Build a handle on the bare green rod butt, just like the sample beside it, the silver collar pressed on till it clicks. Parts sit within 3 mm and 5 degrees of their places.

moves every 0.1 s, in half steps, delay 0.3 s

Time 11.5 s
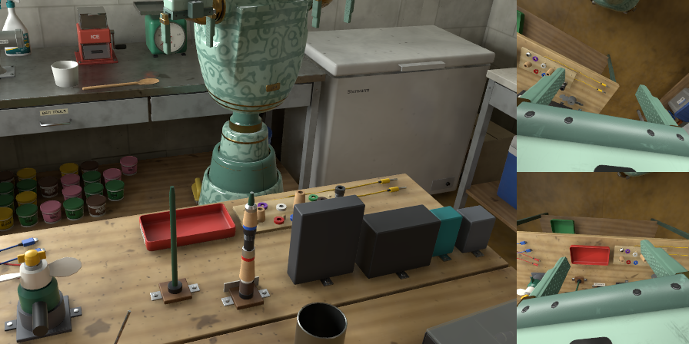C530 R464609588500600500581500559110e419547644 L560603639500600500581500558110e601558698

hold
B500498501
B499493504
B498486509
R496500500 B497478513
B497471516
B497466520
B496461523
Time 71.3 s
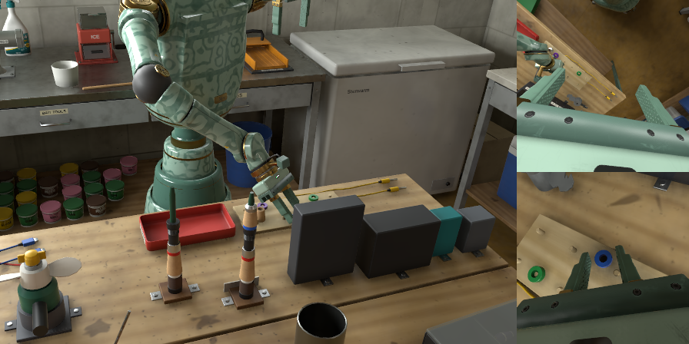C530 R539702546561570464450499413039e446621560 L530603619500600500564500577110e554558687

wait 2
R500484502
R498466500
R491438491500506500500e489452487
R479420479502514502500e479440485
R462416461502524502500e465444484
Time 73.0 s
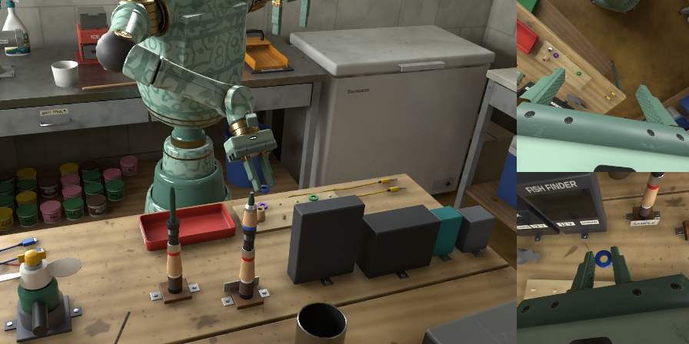C530 R515665520534571438413499451026e428601555 L530603619500600500564500577110e554558687

R436436438500538500500
R438440438500538502500
R438444438500538502500
R436450438498538500500
R434456438498538500500
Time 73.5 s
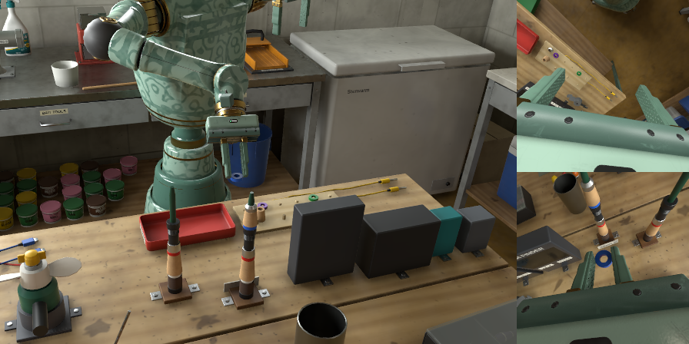C530 R498648503512570430402499483026e422594555 L530603619500600500564500577110e554558687

R432460435500538500500
R434468436500538500500
R432478435498538502500e522492499
R436488440498534502500e528498500
R453494455498524500500e522500499
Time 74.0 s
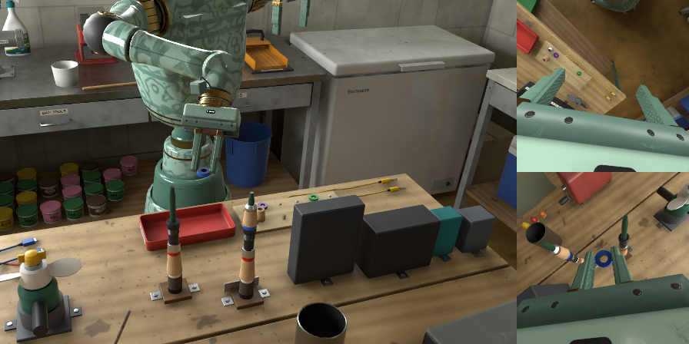C530 R481636487487570430401499517026e422591556 L530603619500600500564500577110e554558687

R468500472500516500500
R485500487
R494500496
hold
hold
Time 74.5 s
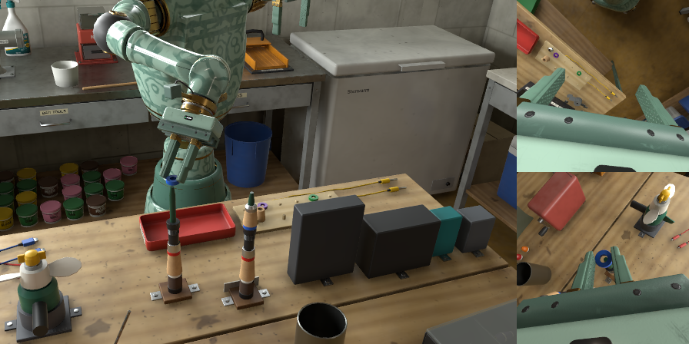C530 R469634474471570435408499539026e428590556 L530603619500600500564500577110e554558687

R500512502
R500528502
R500546502
R500558502
R500572502
R498578500
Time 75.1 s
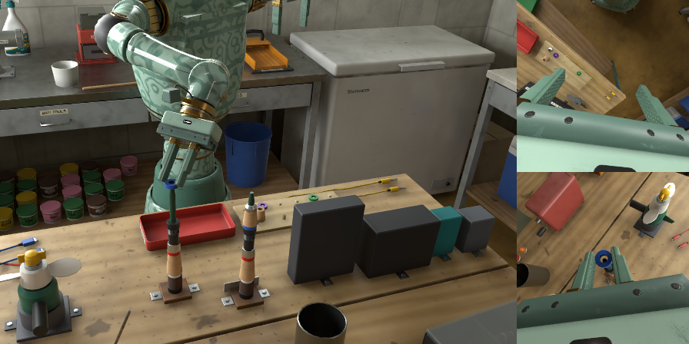C530 R469637474471570434408499539026e428591556 L530603619500600500564500577110e554558687

R498562500
R500536502500500500514
R500516502
hold
hold
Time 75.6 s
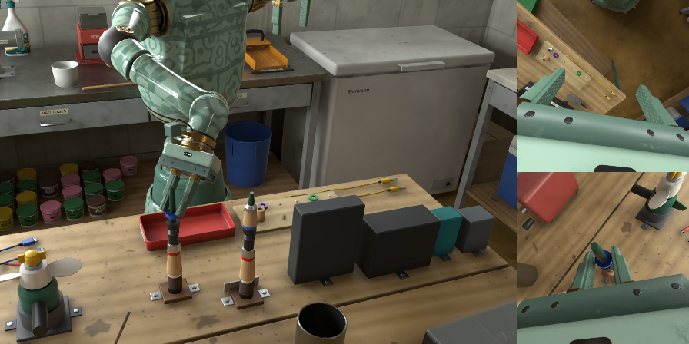C530 R469654474471570434408499539026e430599555 L530603619500600500564500577110e554558687

hold
hold
R505494512
R512488529
R523478552e486478501
R531474572e484472503
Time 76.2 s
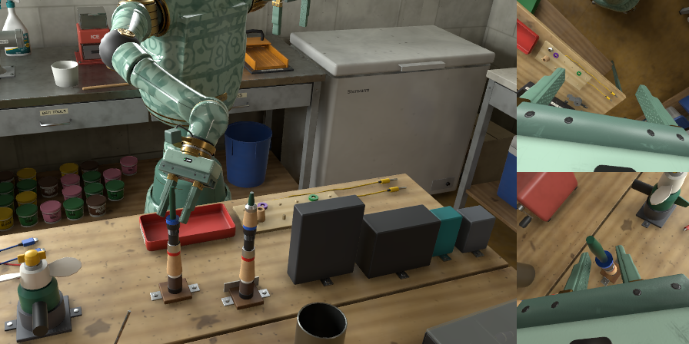C530 R469657474471570435408498539040e430600555 L530603619500600500564500577110e554558687

R545486585500496500500e494478502
R552508588500492500500e508490501
R557530584500488500500
R559542582500486500500
R559548582502486500500
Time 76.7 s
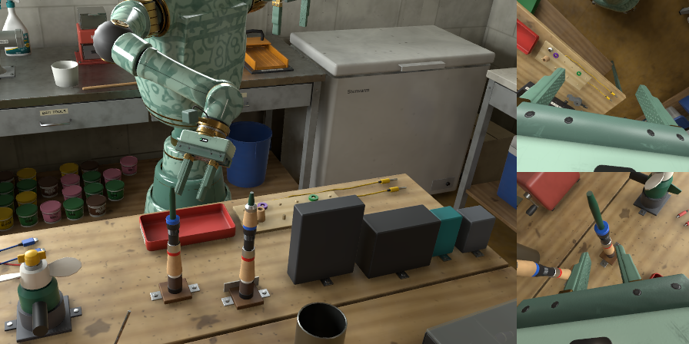C530 R477653491473569433407499537040e427595555 L530603619500600500564500577110e554558687

R561548582502486500500
R559548580500486500500
R557548578500484500500e552510507
R557550578500484500500e555514510
R557552578502486500500
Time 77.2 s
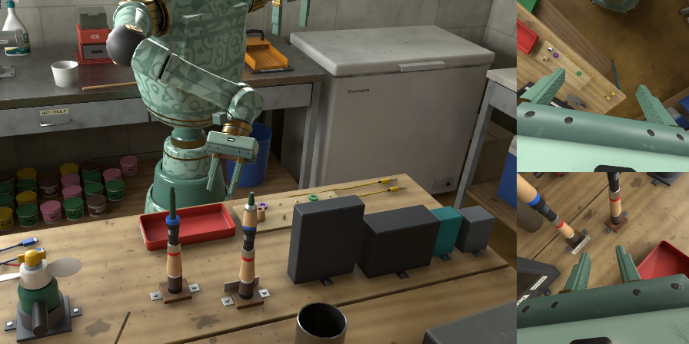C530 R492664512482570431403499525040e434597555 L530603619500600500564500577110e554558687

R557558578502486500500
R555558574500486500500
R548562567500486500500
R540562557500488500500
R526552536500490500500
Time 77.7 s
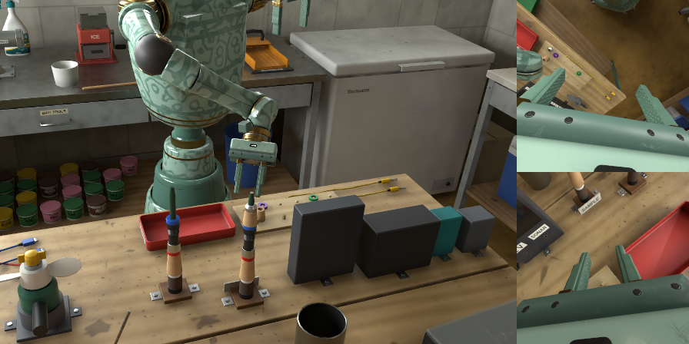C530 R507678532491570429401499512040e449602558 L530603619500600500564500577110e554558687

R513538519
R504518506
hold
hold
R500508502
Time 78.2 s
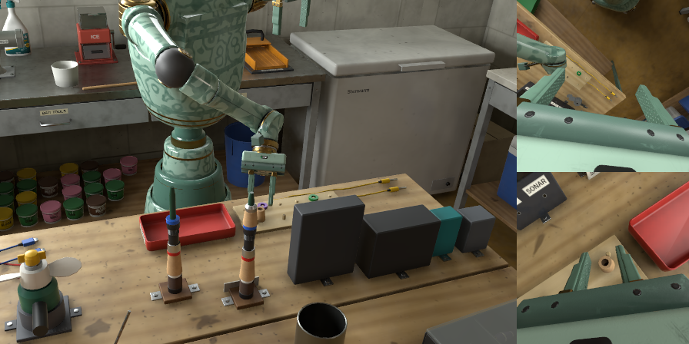C530 R515692542496570428400499504040e459612563 L530603619500600500564500577110e554558687

R500518502
R500532502
R500540500
R500534500
R498522502
R498510502
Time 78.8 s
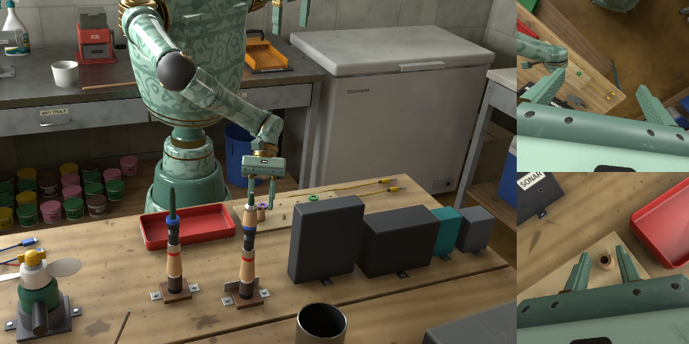C530 R515695543497570428400499504040e461615564 L530603619500600500564500577110e554558687

hold
R500500500
R500498500500500498460
hold
R500498500500500500500
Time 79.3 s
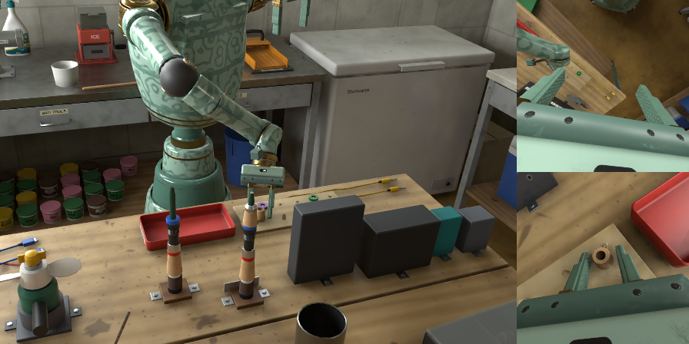C530 R515701543497570428400499504040e461618565 L530603619500600500564500577110e554558687

hold
hold
hold
R498484502
R498464500
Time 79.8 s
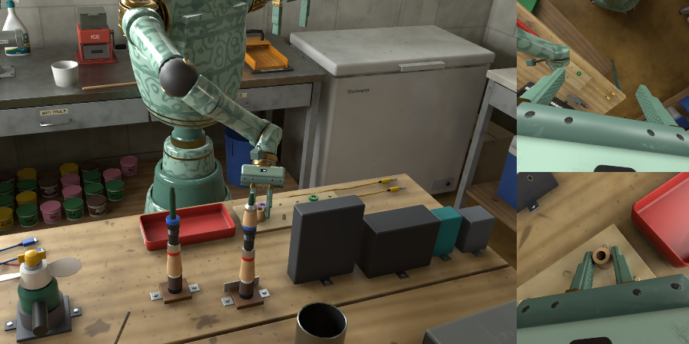C530 R515701542497570428400500504028e461618565 L530603619500600500564500577110e554558687

R493436490500502500500e485454483
R485416477500504500500e473440478
R471412458500508500500
R458416441500510500500
R452420433500512500500
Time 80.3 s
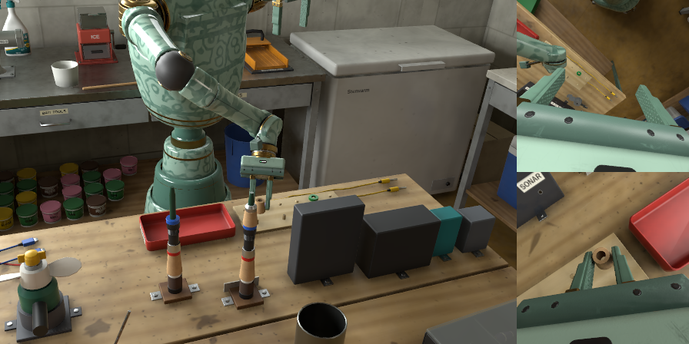C530 R515694542497570428400500504028e460613563 L530603619500600500564500577110e554558687

R452418431500512500500
R452420433500512502500
R452420431500512502500
R452422433500512500500
R452422431498512500500
